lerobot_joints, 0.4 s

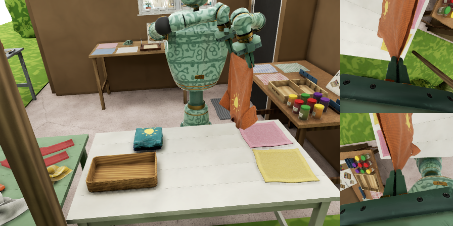R joints 106 0 -81 96 133 -95 122, 313 140 1345, -2 32 -95, 8 -94 -32, 2. L joints 105 8 -90 46 145 -148 -79, 563 160 1345, -3 30 -95, -9 95 30, 3. Torso joints 530. Base. Camera 1668 -267 1736, -88 4 -48, 7 100 -5
{"right_j1.pos": 106.2, "right_j2.pos": -0.1, "right_j3.pos": -80.5, "right_j4.pos": 95.6, "right_j5.pos": 132.8, "right_j6.pos": -94.6, "right_j7.pos": 121.7, "right_grip.pos": 2, "left_j1.pos": 105.0, "left_j2.pos": 7.7, "left_j3.pos": -90.2, "left_j4.pos": 46.5, "left_j5.pos": 145.3, "left_j6.pos": -147.8, "left_j7.pos": -78.9, "left_grip.pos": 2, "t1.pos": 529.6, "forward.pos": 0.0, "left.pos": 0.0, "turn_left.pos": 0.0}

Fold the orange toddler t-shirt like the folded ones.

{"right_j1.pos": 105.3, "right_j2.pos": -4.0, "right_j3.pos": -79.6, "right_j4.pos": 92.9, "right_j5.pos": 127.8, "right_j6.pos": -90.6, "right_j7.pos": 126.8, "right_grip.pos": 0, "left_j1.pos": 106.9, "left_j2.pos": 8.8, "left_j3.pos": -94.5, "left_j4.pos": 49.9, "left_j5.pos": 144.2, "left_j6.pos": -146.1, "left_j7.pos": -84.6, "left_grip.pos": 0, "t1.pos": 530.7, "forward.pos": 0.0, "left.pos": -0.2, "turn_left.pos": 0.0}
